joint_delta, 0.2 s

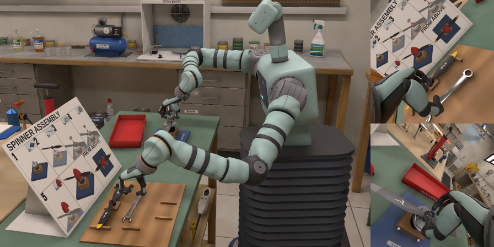R joints 96 44 -79 116 97 -120 153, 496 -67 87, -1 1 -100, 94 -34 -1, 12, tips 14 22 90, 15 57 91, 5 36 62. L joints 37 51 11 79 83 -94 13, 588 466 47, 1 0 -100, -98 19 -1, 14, tips 14 -20 91, 14 -58 91, 5 -37 62. Torso joints 199. Base. Camera 415 1499 683, 1 -93 -36, -100 -1 -1

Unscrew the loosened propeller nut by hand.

R547475455471577457627501t500499500i500500500m500500500 L500500499502500499502501t500500500i500499500m500500500 B500500500
